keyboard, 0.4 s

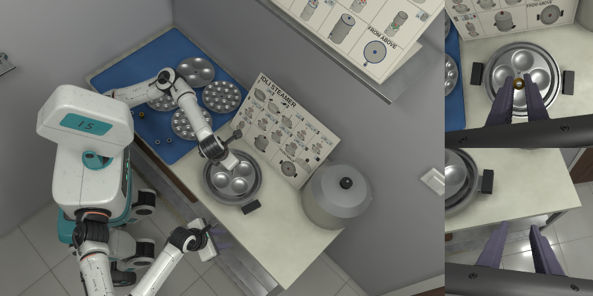R 92 1372 364, 53 82 23, 40 0 -92, 38. L 115 1311 643, 32 91 29, 68 -1 -73, 18. Base. Camera 2394, 5 88 46, 100 -6 0

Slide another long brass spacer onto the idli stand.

L> d18 f6 w16 x18
